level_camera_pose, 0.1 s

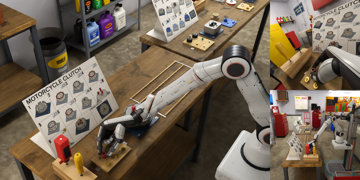R -126 1064 840, -31 61 -73, -92 1 39, 3, tips 21 49 177, 23 84 179, 9 62 99, -14 58 88, -30 56 80. Base. Camera 1108, 0 65 76, 100 0 0
R469766460469561427408501539003t500500500i500500500m500500500r500500500l500500500 B500500500

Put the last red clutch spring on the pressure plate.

R469762460469561427408500539000t500504499i500496499l501500500
